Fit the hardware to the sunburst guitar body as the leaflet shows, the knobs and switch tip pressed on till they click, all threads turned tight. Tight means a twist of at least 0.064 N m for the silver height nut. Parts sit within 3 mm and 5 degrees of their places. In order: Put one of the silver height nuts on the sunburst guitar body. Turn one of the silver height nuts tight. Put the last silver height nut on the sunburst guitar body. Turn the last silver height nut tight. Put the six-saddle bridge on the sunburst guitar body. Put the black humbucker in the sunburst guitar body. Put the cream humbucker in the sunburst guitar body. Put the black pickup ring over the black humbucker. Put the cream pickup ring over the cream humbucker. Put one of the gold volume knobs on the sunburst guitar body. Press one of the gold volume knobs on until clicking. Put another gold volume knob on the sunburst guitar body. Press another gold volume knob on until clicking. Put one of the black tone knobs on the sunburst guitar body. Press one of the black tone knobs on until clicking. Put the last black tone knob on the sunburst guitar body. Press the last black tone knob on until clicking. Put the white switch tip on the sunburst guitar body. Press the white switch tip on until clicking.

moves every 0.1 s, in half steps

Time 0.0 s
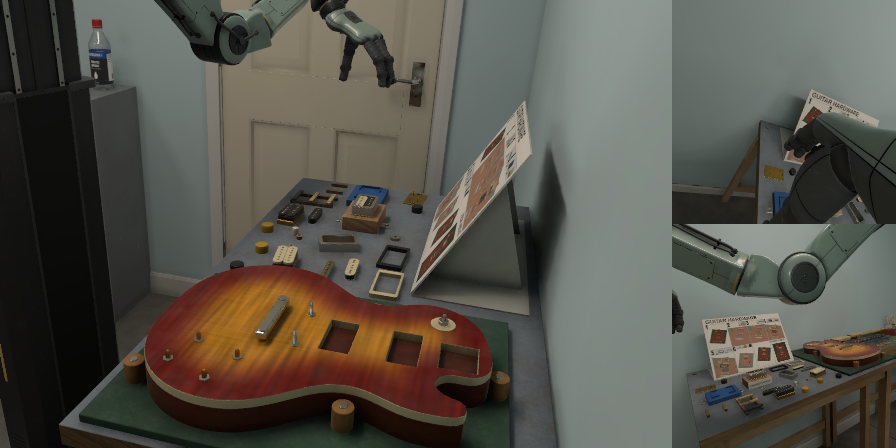C523 R521561624514599505578492438115t519487648i527625649m505626650r484626645e442536569

hold
Rm500498500
Ri497500500m500477498r500488501
Ri495500500m501448482r500451492
Ri493500499m502435455r502429465
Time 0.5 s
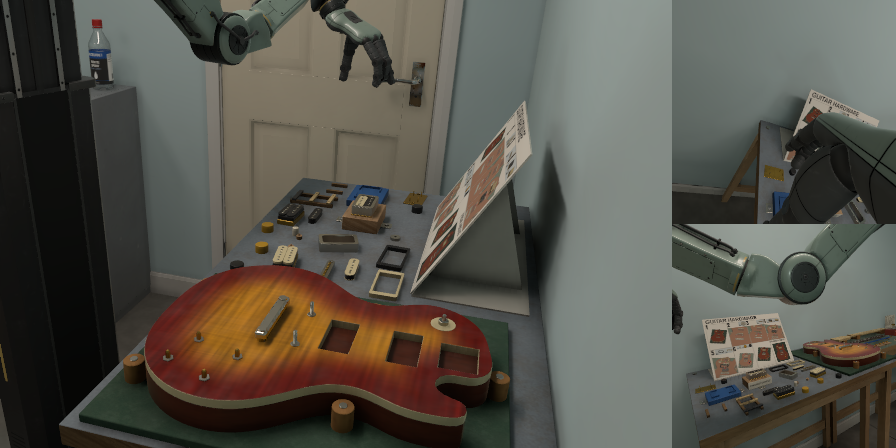C523 R521561624514599505578492438100t519487648i524624649m506587641r483594644e442536569

Rm502452449r503439437
Rm502478463r503470444
Rm501495485r501494468
Rm501498492
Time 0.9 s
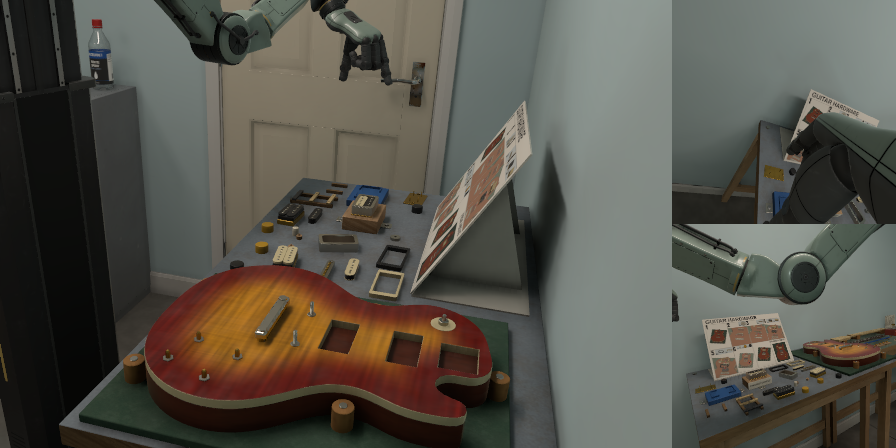C523 R521561624514599505578492438081t520487647i520621650m508553596r486548582e442536569

Ri499500500m500500494
R501500491t500503501i500497500
R501498478504498498500t500507501i500494500
R502498455506494495500t500510501i500491500
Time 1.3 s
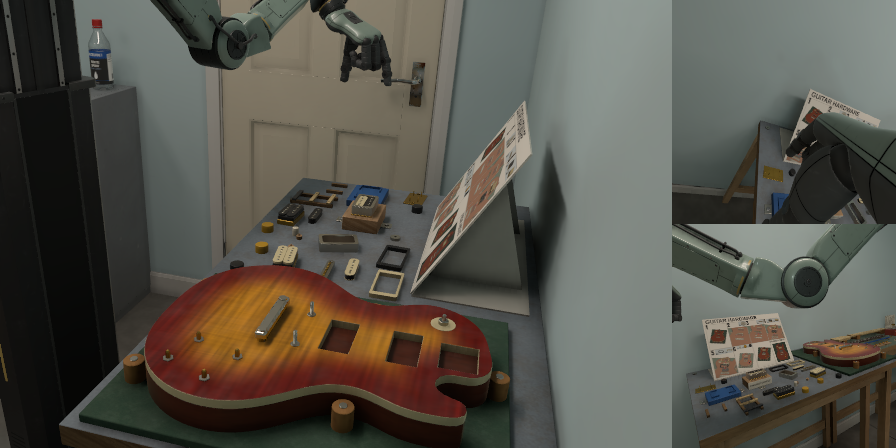C523 R521561621515599507579492439073t520492649i520615650m508553590r486548580e442538567

R504498432509492491500t500511501i500491500
R505502413511490488500t500511500i500490500
R505506403510488485500t500511500i500489498
R507508397509486484500t500510500i500489492
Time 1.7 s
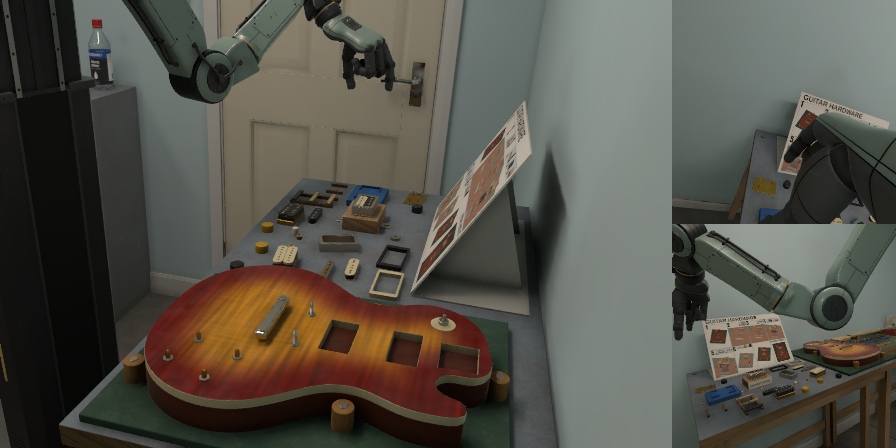C523 R523561602523596516583489445052t520506649i520602649m508553590r486548580e436552551

R506512391506486482500t500508497i501490486
R506518389500486483500t500509491i502491483
R508522388495484487500t501510485i502491488
R510526389491482489500t502510482i502491494
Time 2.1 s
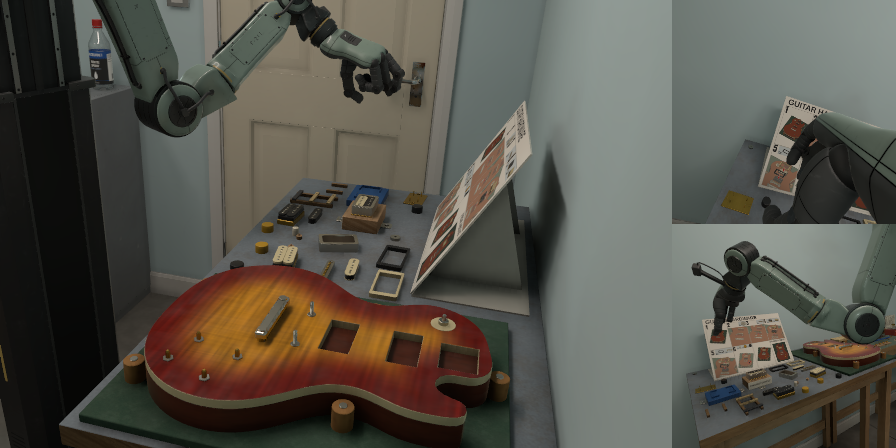C523 R524564580531593519587480455036t520517641i522590632m508553590r486548580e425563529

R510532392487482491500t502509488i502490499
R511538395486484492500t501509494i501495500
R511544398485484494500t500510499i500496500
R511550402485482497500
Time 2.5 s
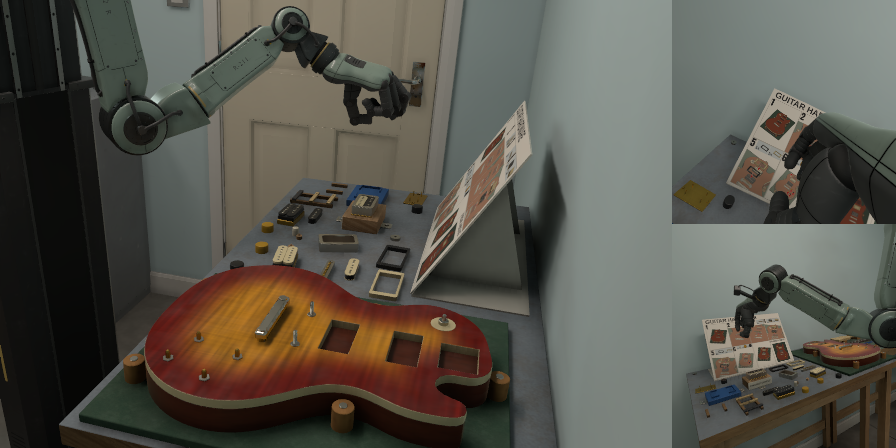C523 R527574553533593513592471472018t522530629i523581631m508553590r486548580e413568513

R513558406484482501500t500499501i501494498m500500499r500500499
R517566414485484507500t500496500i500499500m500499500
R519574425485484514500t500499499m500500501
R519578435485484521500t500503498i500499500m500500501
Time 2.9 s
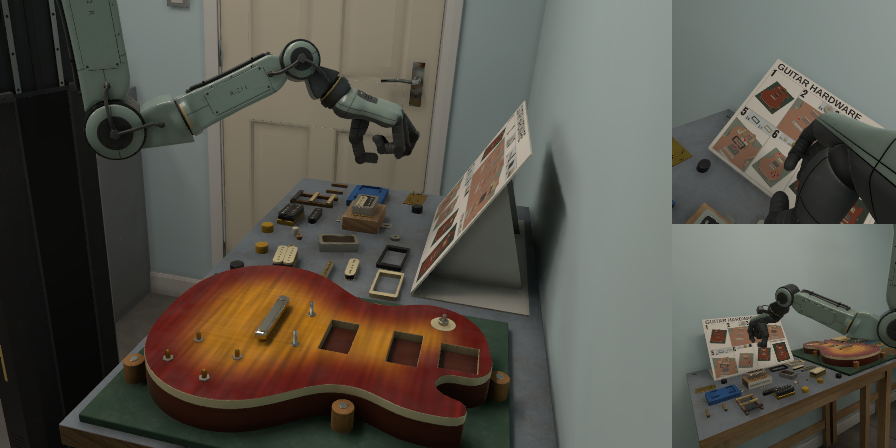C523 R530590535524597507597477488018t522529629i523579630m508552590r486548579e407568508

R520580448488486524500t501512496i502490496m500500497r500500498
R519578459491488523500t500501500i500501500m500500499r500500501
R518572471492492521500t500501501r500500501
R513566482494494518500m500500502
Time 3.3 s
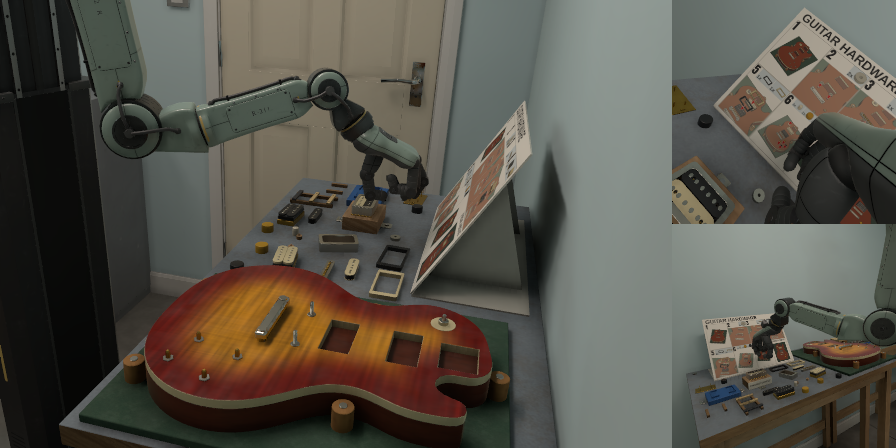C523 R533605527508600502600492497012t522534628i524577630m508552588r486548579e415568509

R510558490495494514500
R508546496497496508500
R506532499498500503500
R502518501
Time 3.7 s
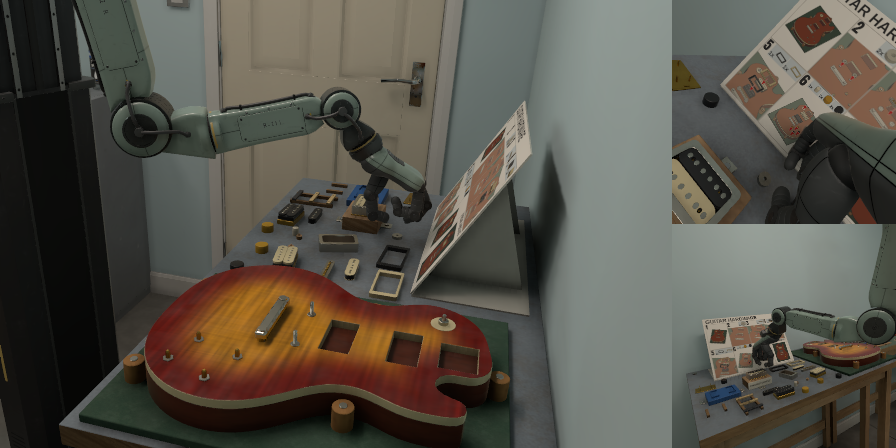C523 R534616525500600500600500500013t522534629i523580630m508552590r486548580e419567509

R500506503500500500500
hold
hold
R502490501501508496500
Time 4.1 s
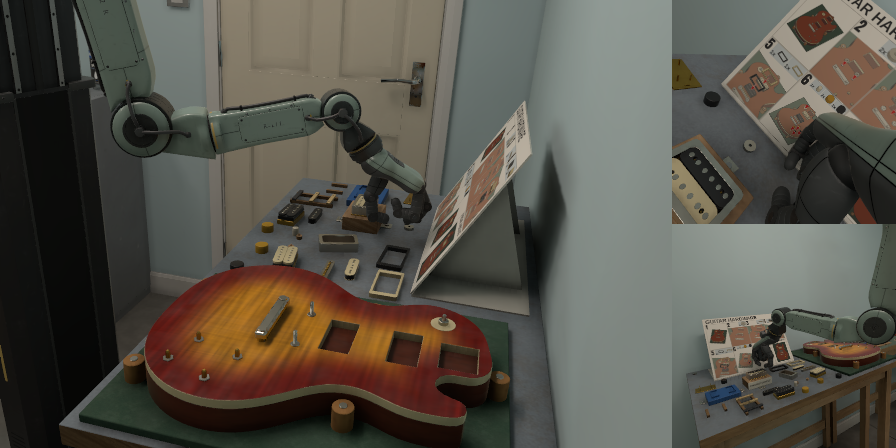C523 R534617526500600500600500500013t522534629i523580630m508552590r486548580e419567509

R499480504501518491500
R499468512504530488500
R503462517505542486500
R505466523505550489500
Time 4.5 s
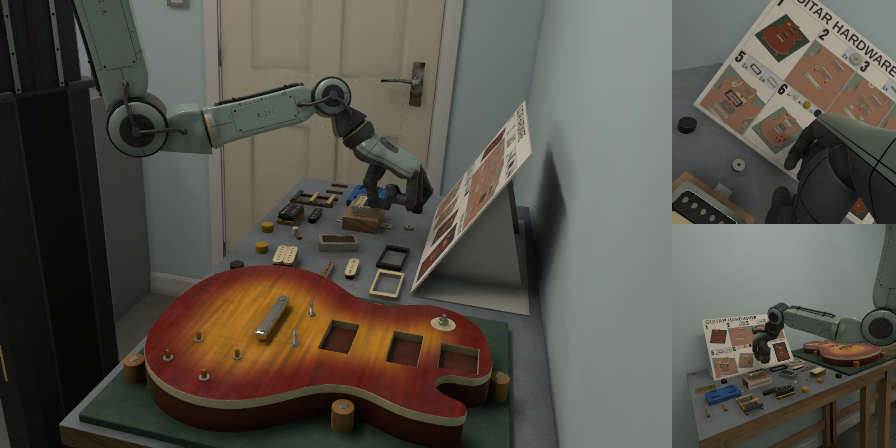C523 R535610528509600502597492477013t522534629i523580630m508552590r486548580e417567510

R509474529507552493500
R513484534508556499500
R515494538508558503500
R518510537503556510500
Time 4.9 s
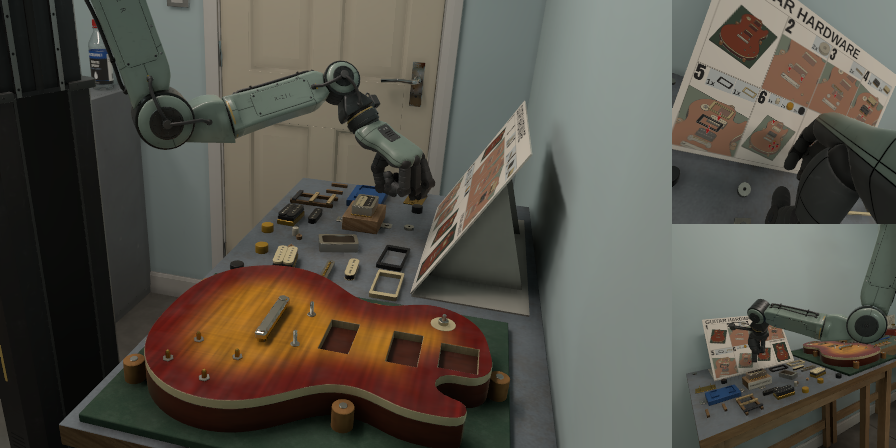C523 R538606535512599503579492439013t522534629i523580630m508552590r486548580e425565516

R520526534501554516500
R519534526501546516500
R517538517500532514500
R511532508497518510500
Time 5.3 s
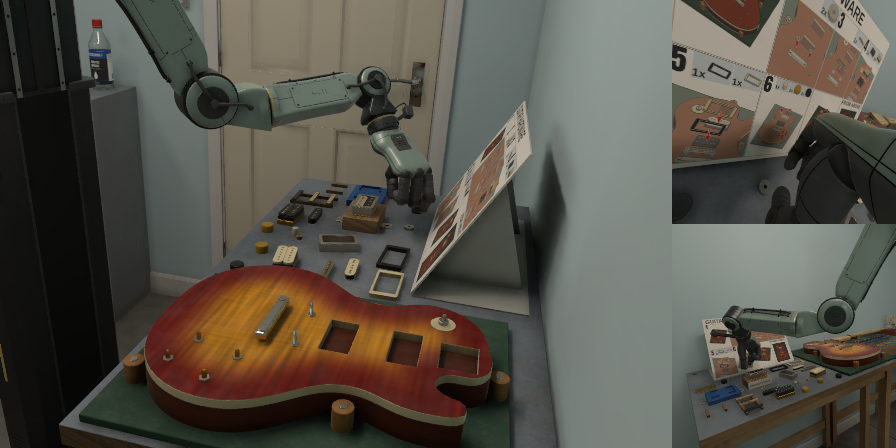C523 R542614541501600500552499415013t522534629i523580630m508552590r486548580e443558526

R503522502499508504500
R500512500
hold
hold
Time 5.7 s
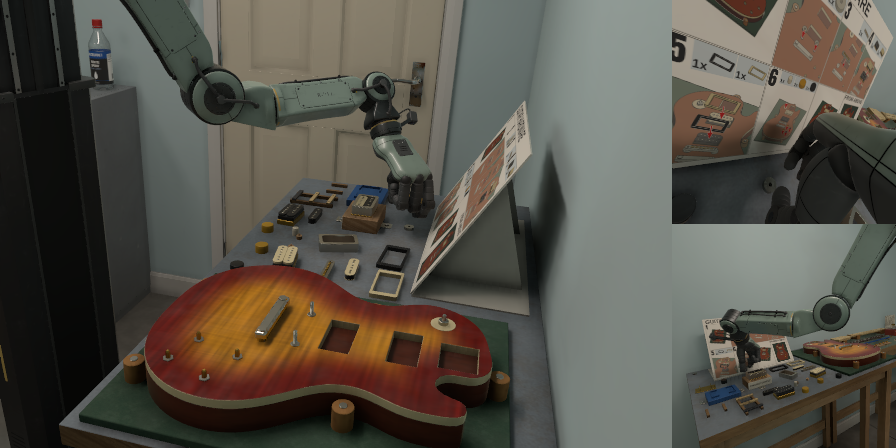C523 R542617541500600500550500414013t522534629i523580630m508552590r486548580e445556528

R504514498
R505530496
R507534497
R506532499
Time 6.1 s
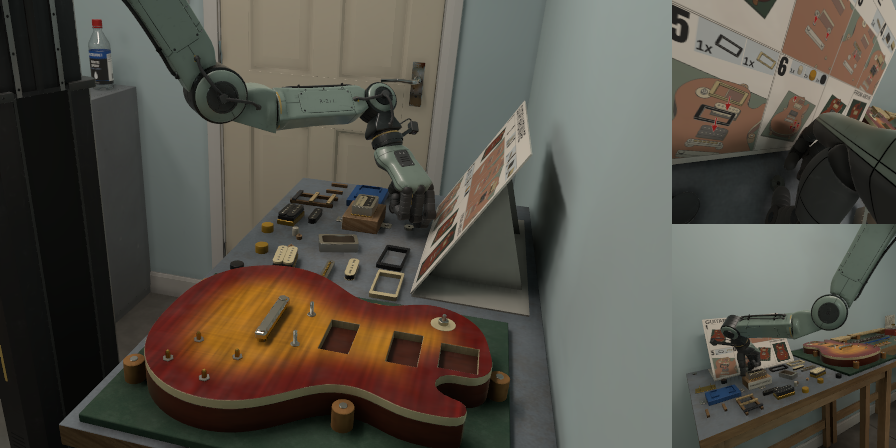C523 R543622541500600500550500414013t522534629i523580630m508552590r486548580e447555528

R503526500
R500516500
R498508499
hold
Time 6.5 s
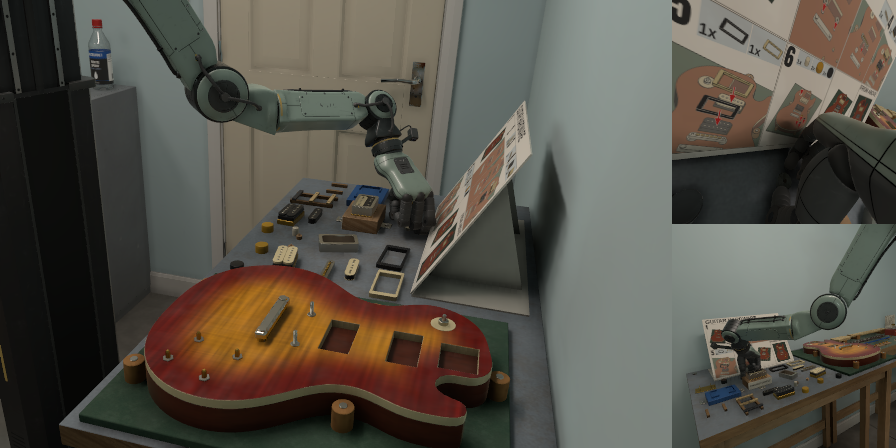C523 R543626541501600500550500414013t522534629i523580630m508552590r486548580e447555528

hold
Rt500502500i500499501
Rt500505500i500496501
hold
Ri500496501
R499504502i500496501
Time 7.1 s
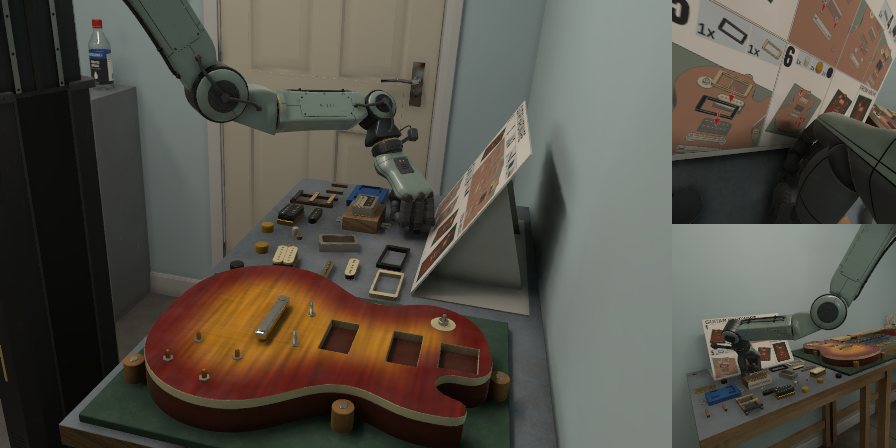C523 R543626540501600500550500414007t522538629i524576630m508552590r486548580e447555528

Ri501496501
Rt500497500i500500501
R499504502t500499499i500499499m500500499r500500499
Rt501502498i500499499m500499496r500500496
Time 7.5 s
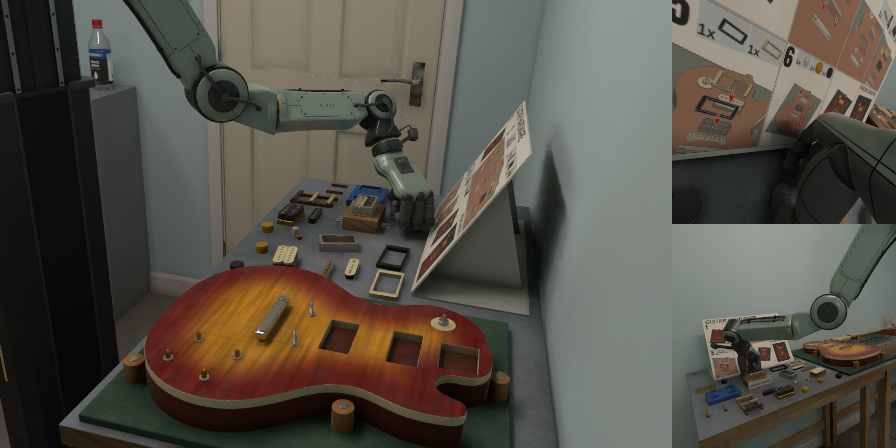C523 R543626540501600500550500414007t522537629i524574630m508552590r486548580e447555528

Ri500497499
Rm500500496r500500496
Rt500502500m500500496r500500497
Rm500500496r500500497
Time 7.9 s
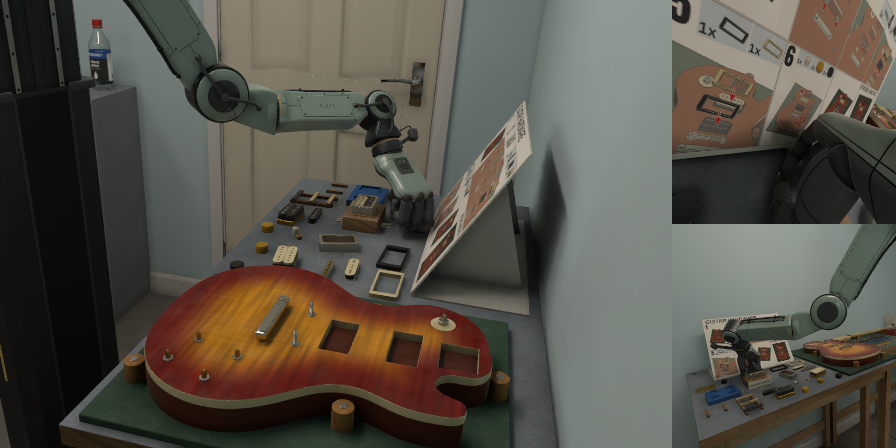C523 R543626541501600500550500414005t523538628i524573629m508552584r486548575e447555528

Ri500498500m500500496r500501497
R499496502i500497500m500500496r500501497
R499490502t500503500m500501497r500501497
R500486500t500503499m500501498r500501498
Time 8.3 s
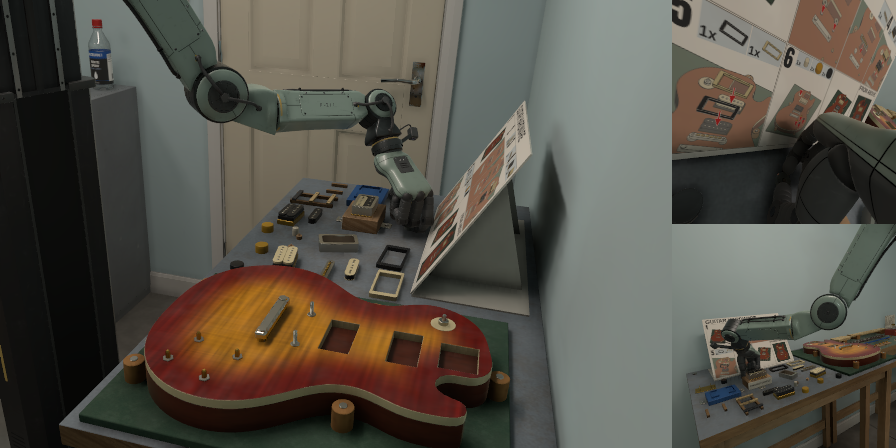C523 R543625541500600500550500414005t522538628i524572630m508552579r486550571e447555528

R500484500t500504499i500497499m500502498r500501498
R500480497r500501499
R499476492500502497500
R500466473501504491500
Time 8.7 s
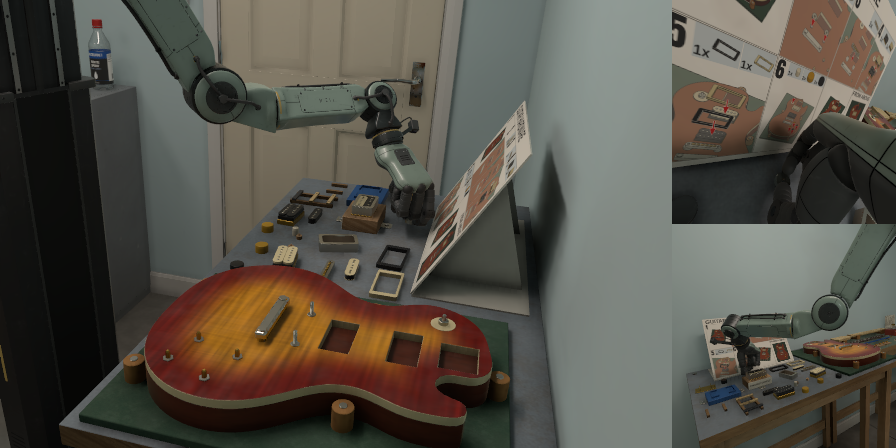C523 R543620540501600500550499413005t522539629i524572630m508554578r486551569e446556528

R498456452503504485500
R495452428503506478500
R489454409502510472500
R481460396502512470500
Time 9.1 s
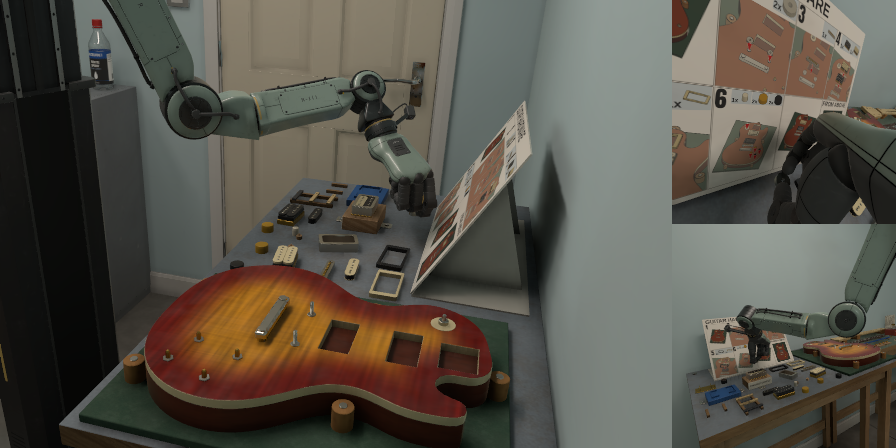C523 R543611528514599502546495411005t522539629i524572630m508554578r486551569e435562519

R474466391501514471500
R468474389499516477500
R465478387497516483500
R462482385494518491500
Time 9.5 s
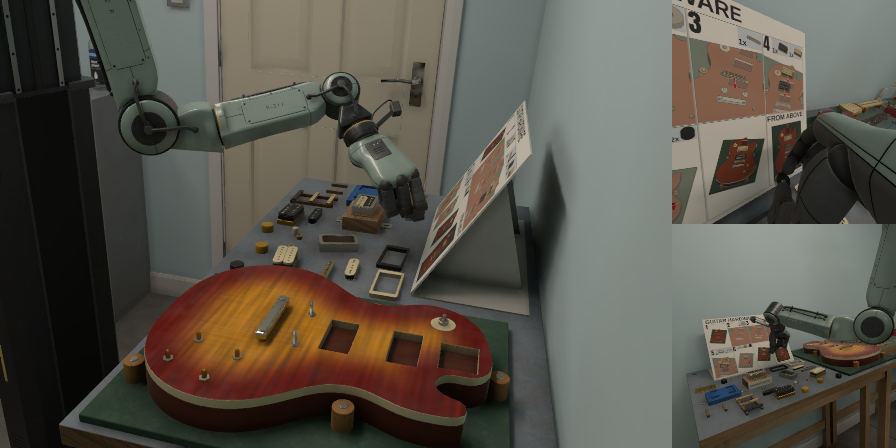C523 R538604503533594500535488407005t522539629i524572630m508554578r486551569e420567510

R459484385495518497500
R458488387496518499500
R454490389496520502500
R451492389497520505500
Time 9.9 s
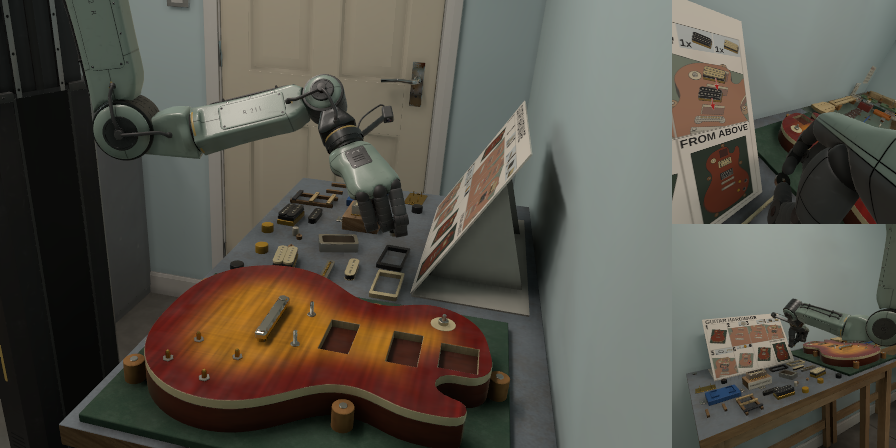C523 R527600475534594492520485403005t522539629i524572630m508554578r486551569e412568507

R448494390497518508500
R444496392500518514500
R444496396502516521500
R443496403507514525500
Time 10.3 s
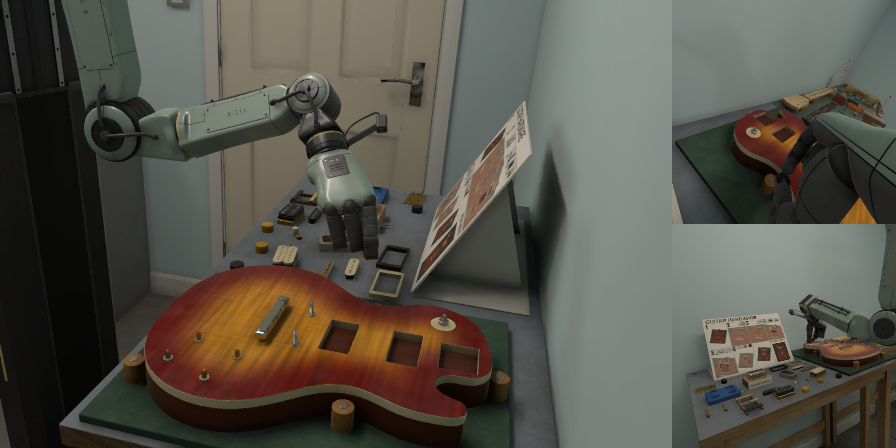C523 R514599451524597490509487401005t522539629i524572630m508554578r486551569e411568504

R443500411510514527500
R442502422510512527500
R443504435511508523500
R453510452508506516500
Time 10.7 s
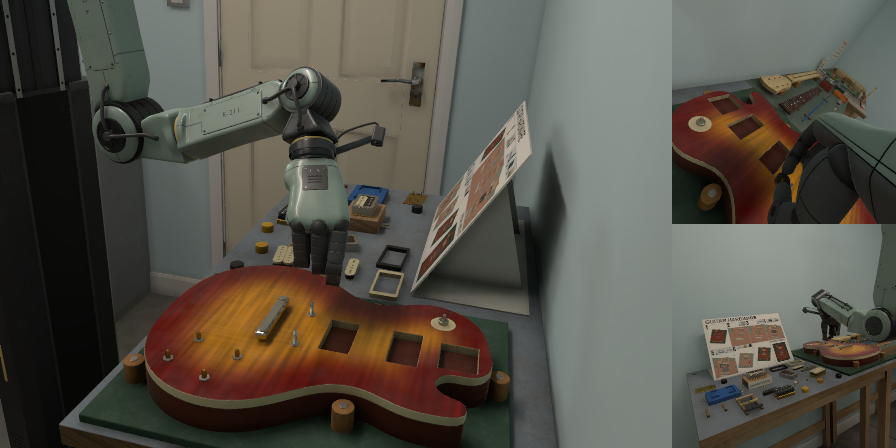C523 R500600434505600498502498400005t522539629i524572630m508554578r486551569e417567500

R463516469505504511500
R479516485
R492514494500500503500
hold
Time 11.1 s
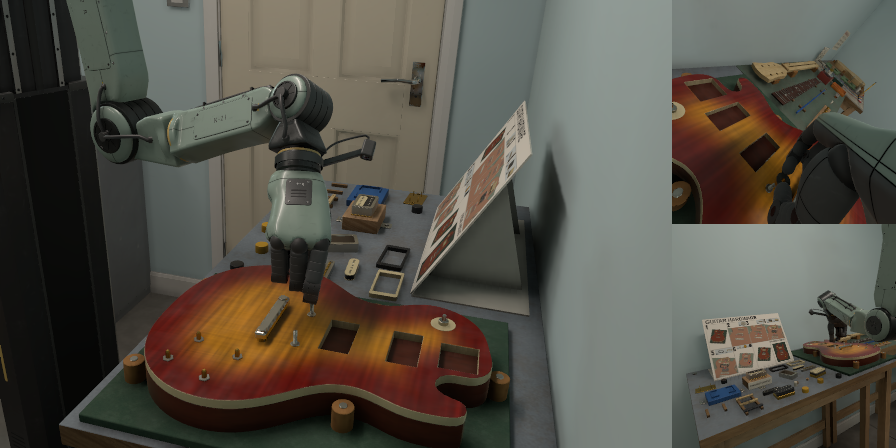C523 R494603429501600500501500400005t522539629i524572630m508554578r486551569e416567499

hold
hold
R500502500
hold
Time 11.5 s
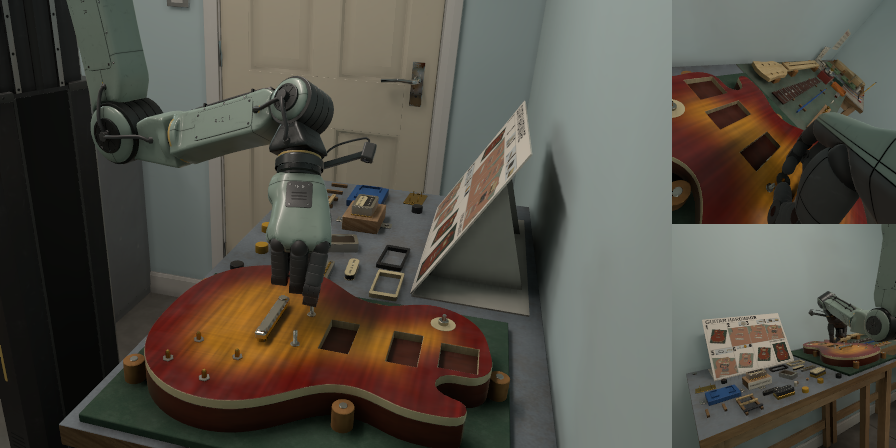C523 R494603429500600500501500400005t522539629i524572630m508554578r486551569e416567499

R500504500499500494500
R500508500499500487500
R500510500499500484500
R500510500500500490500
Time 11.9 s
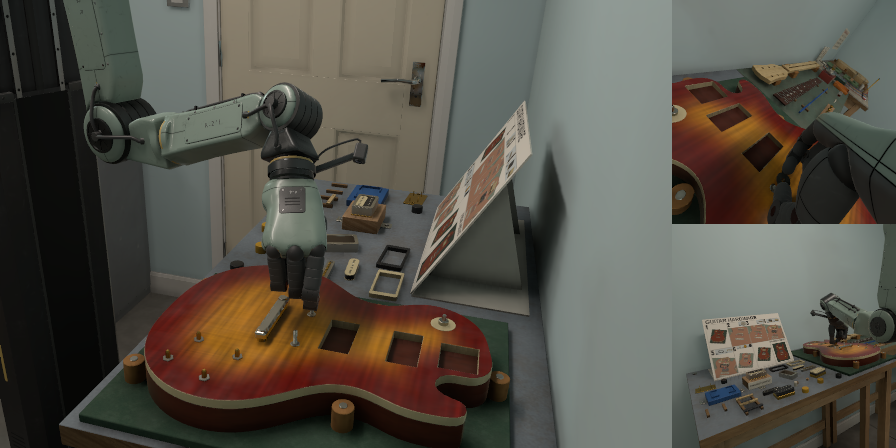C523 R495605429509600500501500400005t522539629i524572630m508554578r486551569e413568500

R500510500
R501510498i501496498
R500512500
R500512500
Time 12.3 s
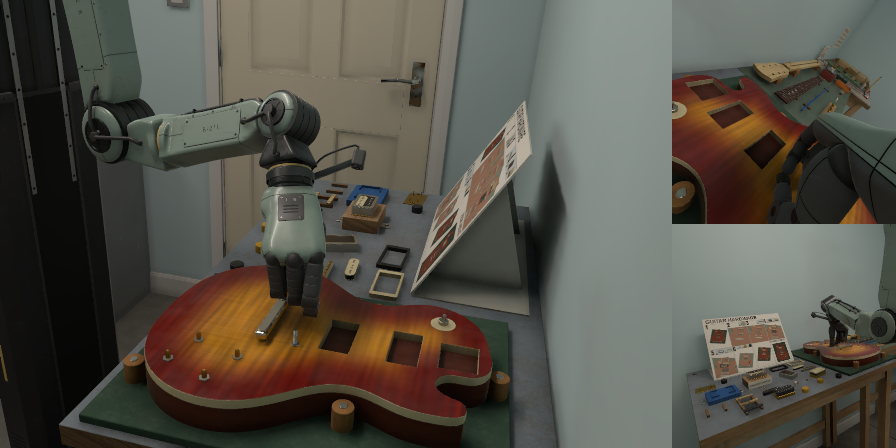C523 R495608429509600500501500400005t522539629i524572630m508554578r486551569e412568501

R500510500
R500510500
R500510500
hold
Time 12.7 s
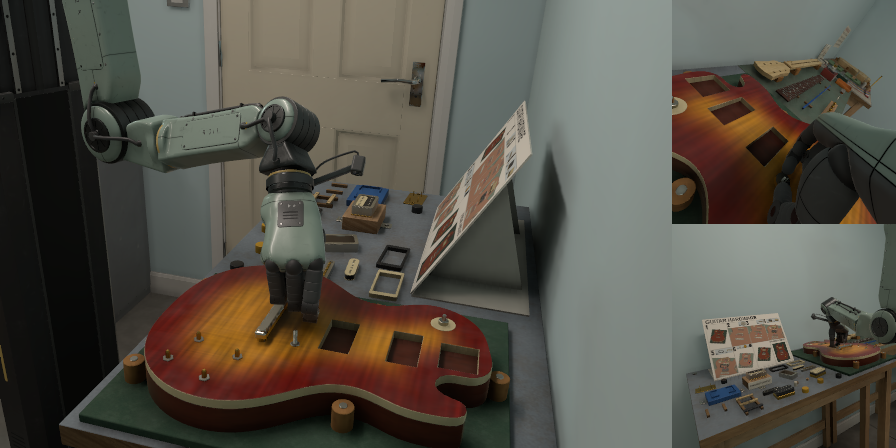C523 R495610429509600500501500400005t522538629i524572630m508554578r486551569e411568501

hold
Rt500501499i500499499m500500501r500500501
Rt500498500i500504500m500500503r500499502
Rt499497500i502505500m500500504r500499503
Rt495498500i506503500r500499503
Rt490500500i510499500m500500503r500500503
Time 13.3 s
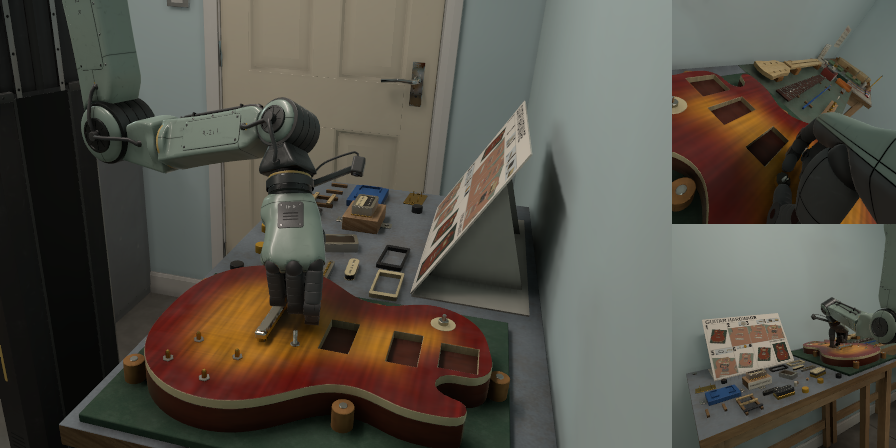C523 R495610429509600500501500400009t521536628i527576630m508554581r486550572e411568501

Rt488503500i511495500
Rt491504500i507495500m500500502r500500502
Rt497505500i502494500m500500502r500500502
Rt502507500i497494499
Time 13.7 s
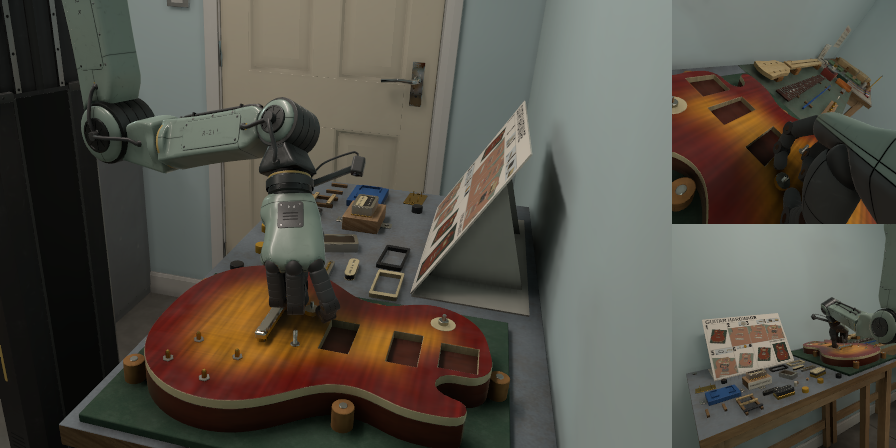C523 R495610429509600500501500400003t509540628i537570630m508554584r486550575e411568501

Rt505507499i495493498
Rt505505499m500500501r500500501
Rt505503499i497497499
Rt506502498i496497498
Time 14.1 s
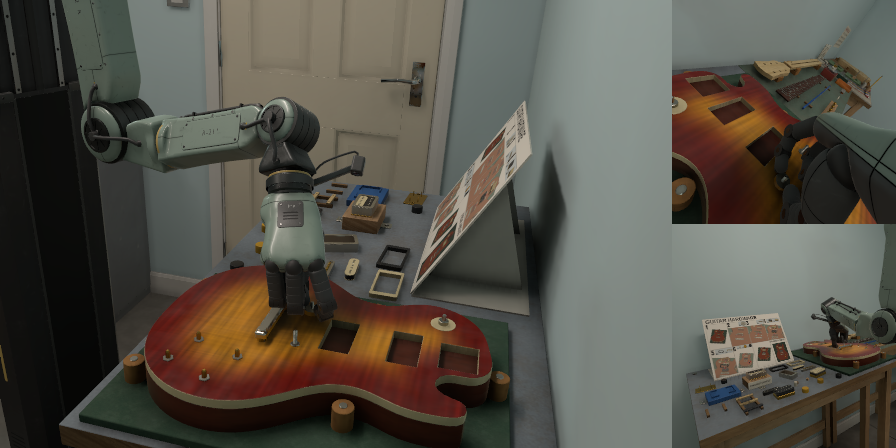C523 R495610429509600500501500400000t511543629i534568630m508554585r486550576e411568501

Rt507502498i495498498
Rt508502498i495498498
Rt508503498i495498498
Rt508504498i495497498
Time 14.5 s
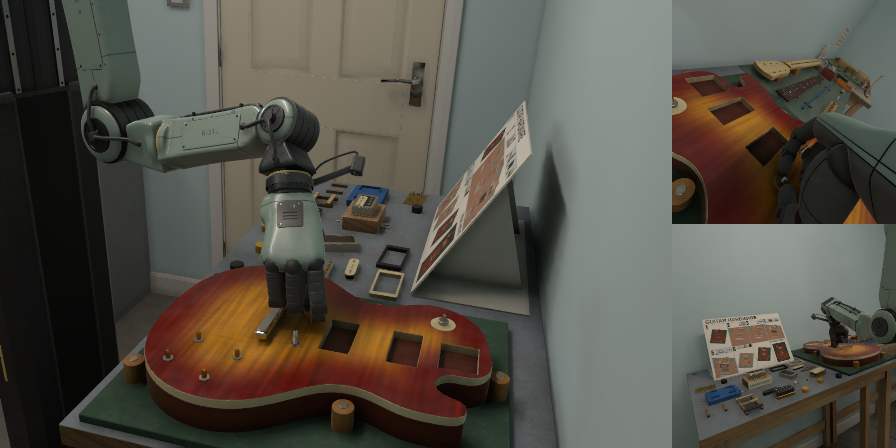C523 R495610429509600500501500400003t516540629i530570631m508554585r486550576e411568501

Rt507504498m500500501
Rt506505498i498496498r500500501
Rt503499499i498501499
Rt503498499i499504499
